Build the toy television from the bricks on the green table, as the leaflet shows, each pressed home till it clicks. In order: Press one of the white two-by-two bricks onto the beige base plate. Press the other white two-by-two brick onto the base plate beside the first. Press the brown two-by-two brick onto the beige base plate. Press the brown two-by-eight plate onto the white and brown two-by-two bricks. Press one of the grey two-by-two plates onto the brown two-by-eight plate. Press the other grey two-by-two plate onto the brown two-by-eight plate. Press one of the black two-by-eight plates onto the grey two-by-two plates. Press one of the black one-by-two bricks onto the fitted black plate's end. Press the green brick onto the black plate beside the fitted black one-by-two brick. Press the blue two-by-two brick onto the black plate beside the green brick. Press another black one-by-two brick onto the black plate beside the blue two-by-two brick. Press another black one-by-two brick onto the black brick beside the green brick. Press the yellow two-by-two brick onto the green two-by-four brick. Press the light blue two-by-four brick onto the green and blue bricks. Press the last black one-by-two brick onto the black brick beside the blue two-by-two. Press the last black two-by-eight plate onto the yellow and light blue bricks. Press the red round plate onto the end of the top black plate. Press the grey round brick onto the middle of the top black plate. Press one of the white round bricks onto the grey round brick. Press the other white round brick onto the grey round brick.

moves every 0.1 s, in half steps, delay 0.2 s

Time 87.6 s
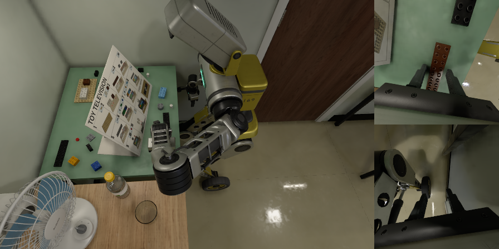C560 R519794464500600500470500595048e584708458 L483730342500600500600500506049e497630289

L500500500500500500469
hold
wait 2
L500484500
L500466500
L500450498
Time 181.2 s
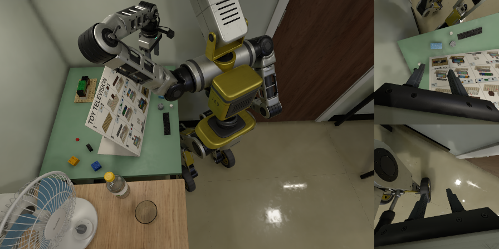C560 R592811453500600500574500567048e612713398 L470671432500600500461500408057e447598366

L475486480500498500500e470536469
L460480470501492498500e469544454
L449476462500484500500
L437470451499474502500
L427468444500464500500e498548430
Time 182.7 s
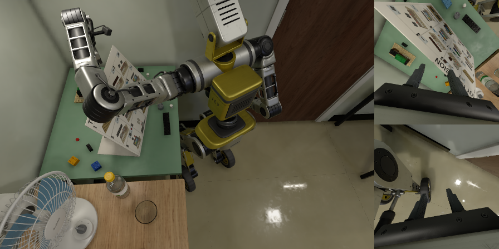C560 R592811453500600500574500567048e612713398 L417658393501600501558500419057e452617331

L441538417499446502500
L449544416499446502500e520516475
L456552416499448502500e520518475
L465560417499448502500e522512479
L474564418497448500500
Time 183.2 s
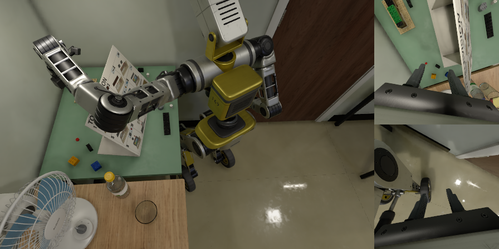C560 R592811453500600500574500567048e612713398 L402669370501600501590500457057e458621324

L482568421497446500500
L489572422499446502500
L497574424500446500500
L505572426500444500500
L514572427497444500500
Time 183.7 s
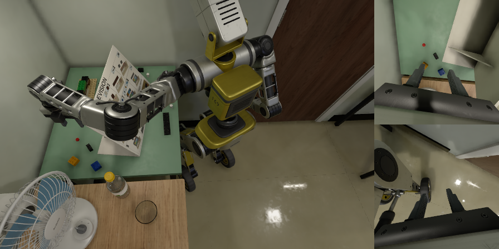C560 R592811453500600500574500567048e612713398 L398688349500600501600500506057e464623320

L526570431499444502500
L536568438500446500500
L539564447500452500500
L537560460498462499500
L528554473498474499500
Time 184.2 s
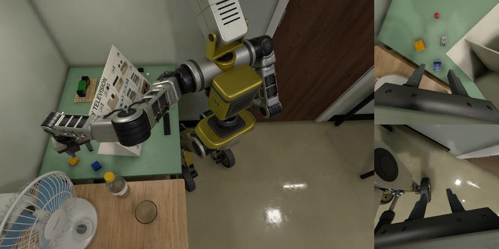C560 R592811453500600500574500567048e612713398 L405706332500600501586499551057e469623318

L518548485500484500500
L509538494
L503524500
L500512500
hold
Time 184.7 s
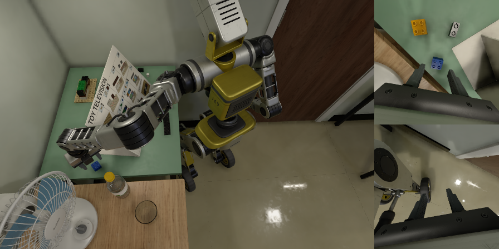C560 R592811453500600500574500567048e612713398 L411719327500600500575499566057e471625316

hold
hold
L497512498
L495526497
L497536498
L500538500499500502500
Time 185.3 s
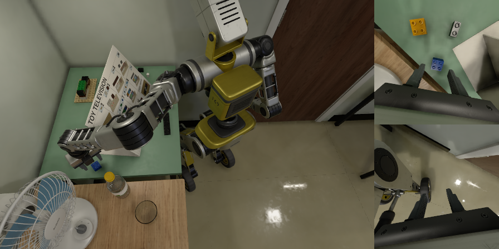C560 R592811453500600500574500567048e612713398 L410720327500600500575500566057e470626316

L500530500
L500520500
L500510500
hold
L500500500
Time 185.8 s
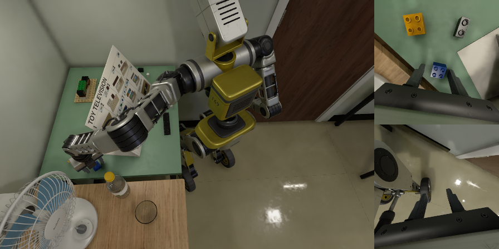C560 R592811453500600500574500567048e612713398 L410729326500600500575500566057e466629316

hold
L500500500500500500460
L500500500500500500460
L500500500500500500460
L500500500500500500490
L500500500500500500490
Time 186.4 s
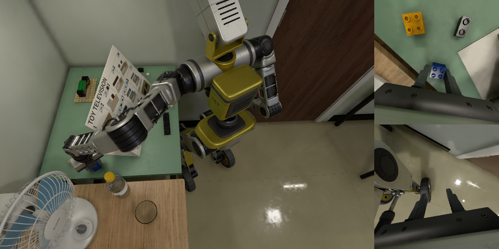C560 R592811453500600500574500567048e612713398 L410729326500600500575500566031e466629316

L500500500500500500490
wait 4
L500482500
L499464502
L496446502500504500500
L491432506500506500500
L481418513501508498500
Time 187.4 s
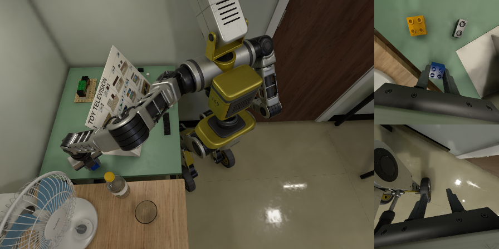C560 R592811453500600500574500567048e612713398 L410724327500600500576501565031e467628316

L468410524501512498500
L458412536500512500500
L452416545500512500500
L448424554500512500500
L447430563500512500500
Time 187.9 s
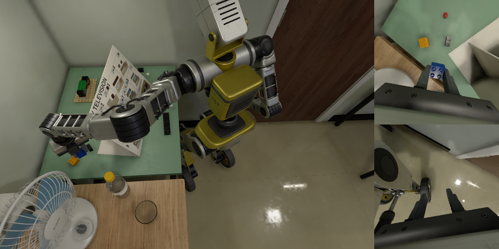C560 R592811453500600500574500567048e612713398 L402701333500600500582500558031e469621319

L448438571500512500500
L449444577500512500500e445504530
L450452582500512500500
L452458586500512500500
L453466592500512500500
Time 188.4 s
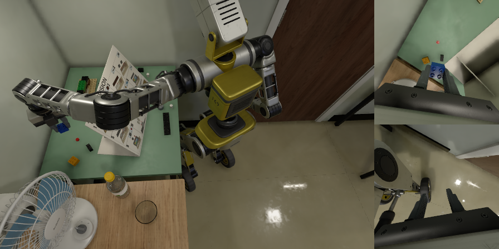C560 R592811453500600500574500567048e612713398 L387683352500600500588500548031e456619326

L457472597502512501500
L462480600502512501500
L465486602500512503500
L468494605500512503500
L473500605502512501500
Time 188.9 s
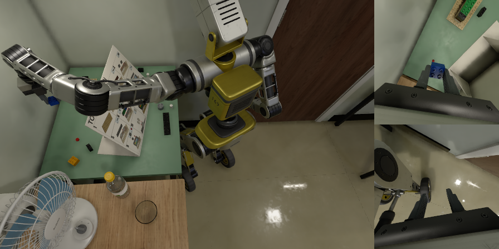C560 R592811453500600500574500567048e612713398 L376675377501600500593500538031e439622340

L477508606502512501500
L483514608502512501500
L488524608502512501500
L493532607502514501500
L498540604502514501500
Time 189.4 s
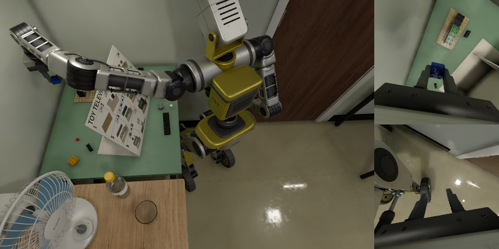C560 R592811453500600500574500567048e612713398 L369677406500600499596500528031e428622361

L503546600502514501500
L510556595502512501500
L514566588502512501500
L517572570502512501500
L515574552502512501500
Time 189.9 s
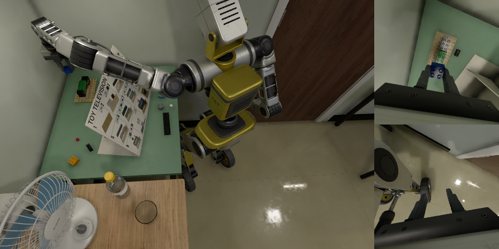C560 R592811453500600500574500567048e612713398 L370691432501600499599500516031e424624384

L510566531502508501500
L505556513502506501500
L502542504
L500528500500500500500
L500512500
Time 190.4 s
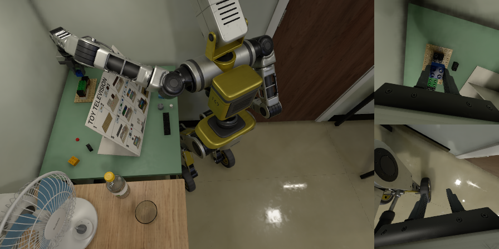C560 R592811453500600500574500567048e612713398 L373709442500600500600500508031e422631394

hold
hold
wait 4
L501502498
L502506497
L501512498
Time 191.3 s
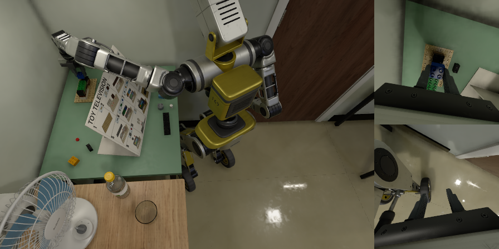C560 R592811453500600500574500567048e612713398 L373711442500600500600500508031e422633394

L501518498
L500520500
L500518497
L501514498
L501510498
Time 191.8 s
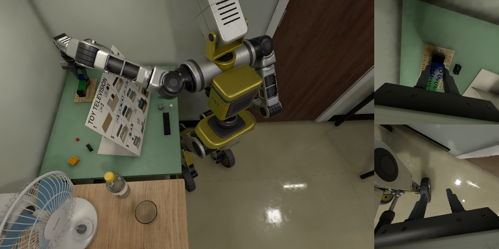C560 R592811453500600500574500567048e612713398 L373715442500600500600500508031e421634394

L500508500
L500508500
L500514500
L500518500
L500522500500500497500
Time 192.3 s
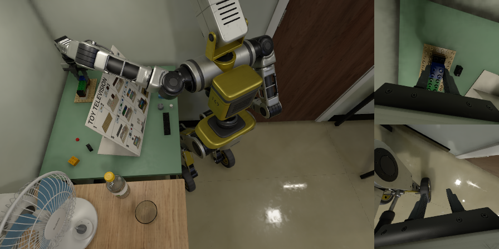C560 R592811453500600500574500567048e612713398 L373717441500600500600500508031e421635395

L500522500
hold
hold
L500512500
L500504500500500500500
L500502500
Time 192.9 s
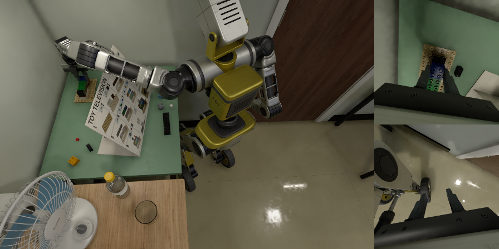C560 R592811453500600500574500567048e612713398 L373718441500600500600500508031e421636395

hold
hold
L500502500500500500518
hold
hold
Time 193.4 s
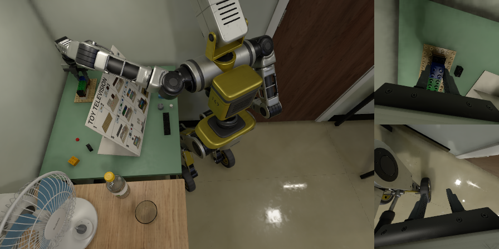C560 R592811453500600500574500567048e612713398 L373718442500600500600500508031e421636395

hold
L500490500
L500474500
L502460494500492500500
L505452482501480498500
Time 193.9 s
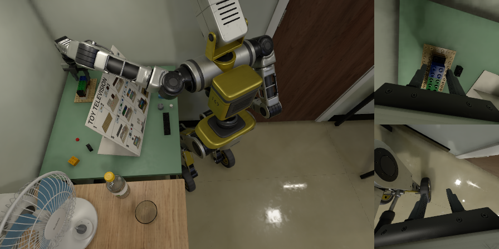C560 R592811453500600500574500567048e612713398 L373717441500600500600500508049e421635395

L511458459501464498500
L518472432502452497500
L522486416501446496500
L524496410501442496500
L526500411501442496500
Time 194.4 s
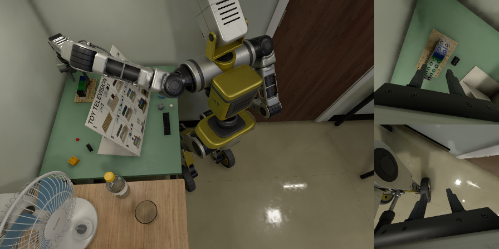C560 R592811453500600500574500567048e612713398 L376707430501600502593498538049e422627383

L526502411499442494500
L526504411499442494500
L524504410499442494500
L524504410499444494500
L524504410497444493500
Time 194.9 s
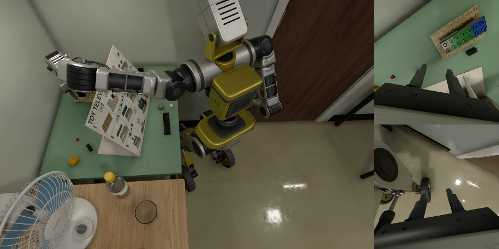C560 R592811453500600500574500567048e612713398 L384707403505600505554494584049e429623356

L522502416497446493500
L519502423497452493500
L516502435499460494500
L512502452498470496500
L509502470498482496500
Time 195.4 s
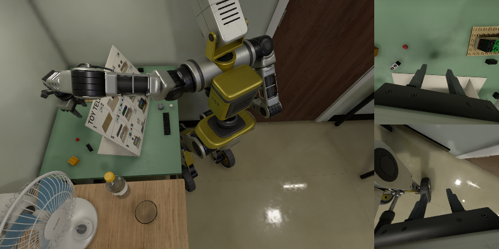C560 R592811453500600500574500567048e612713398 L390708383507599507513492599049e437617348

L504500488498492499500
hold
hold
hold
Le500488517
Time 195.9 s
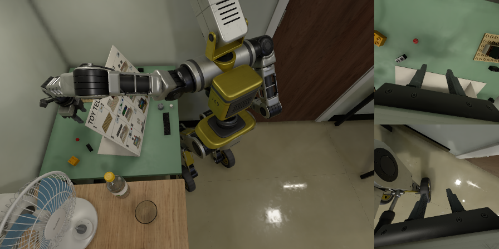C560 R592811453500600500574500567048e612713398 L391708378508599507501493600049e440614346

Le499476536
Le498470548
L500500500e498472552
Le498476552
Le496480551
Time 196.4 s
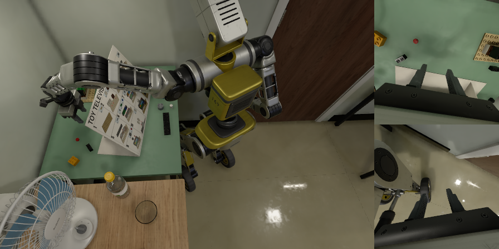C560 R592811453500600500574500567048e612713398 L391708378508599507501493600049e440610353

Le496482551
Le497486547
hold
hold
hold
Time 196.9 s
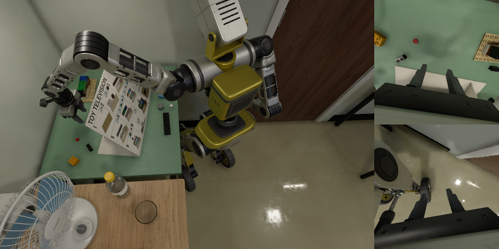C560 R592811453500600500574500567048e612713398 L391708378508599506501493600049e439605366

L504502483501490498500
L510502465500480497500
L514504451499470494500
L517504441499462494500
L519508428497454493500
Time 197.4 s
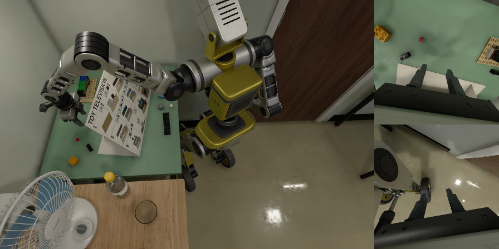C560 R592811453500600500574500567048e612713398 L392709373509599507491493599049e440604365

L522512420496448492500e502504487
L521518424496450492500e498508489
L517524437496458495500e492514487
L511528459496468495500
L506528477498476496500
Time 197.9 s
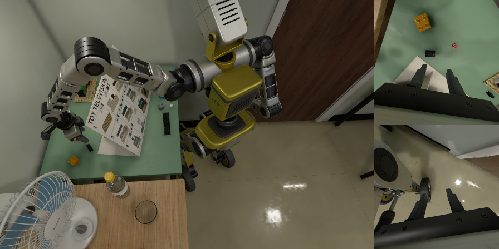C560 R592811453500600500574500567048e612713398 L398712354512599510449498586049e440605361

L503526492
L501520498498496499500
hold
L500504500
L500500500
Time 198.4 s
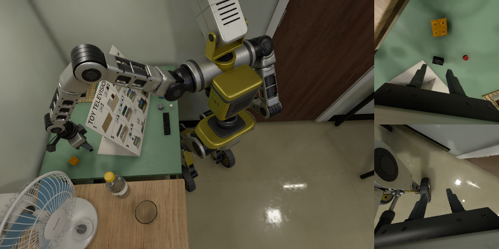C560 R592811453500600500574500567048e612713398 L399719349513599510436500577049e437610359

hold
hold
L499514502
L498528503500502500500
L499536502
L500538500
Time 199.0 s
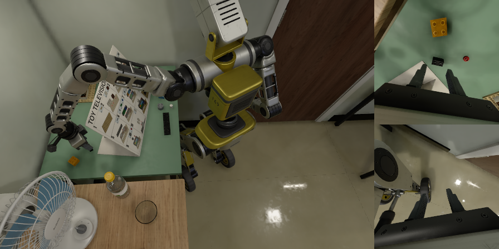C560 R592811453500600500574500567048e612713398 L399721350512599510437500577049e437611359

L502532501
L502522501
L500510500
hold
hold
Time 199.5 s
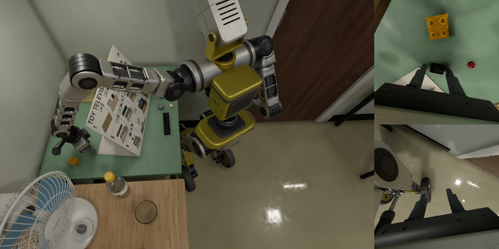C560 R592811453500600500574500567048e612713398 L399729350513599510437500578049e433616357

hold
L500500500500500500460
L500500500500500500460
L500500500500500500469
hold
hold
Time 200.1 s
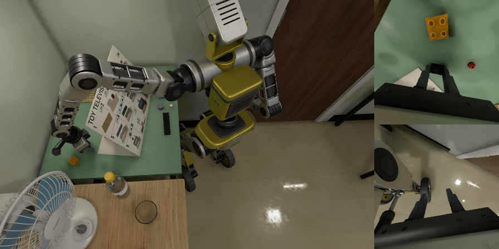C560 R592811453500600500574500567048e612713398 L399729350513599510437500578031e433616357

hold
L500482500
L502464501
L502446511500494500500
L503438524502486501500
L503434551500480500500
L502436574500476500500
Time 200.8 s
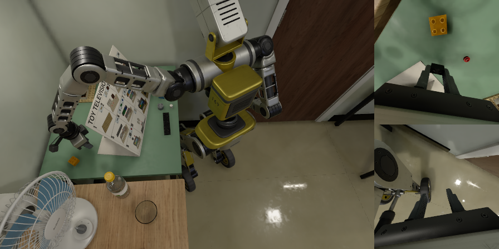C560 R592811453500600500574500567048e612713398 L399720351512599510435500576031e436611359

L500446590500474500500
L496454597501474498500e524470546
L490462602501474498500e520480521
L486468605501474498500e513488502
L483474605502474501500e504496501
